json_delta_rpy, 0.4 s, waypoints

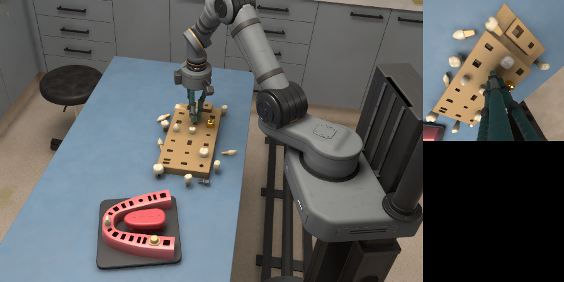R 361 -444 914, 0 0 -100, -41 -91 0, 17. Base. Camera 505 818 1869, -13 -76 -64, -99 12 5

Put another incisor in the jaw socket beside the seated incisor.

{"arm": {"position": {"x": 10.5, "y": 22.2, "z": 83.3}, "grip": 0.00}}
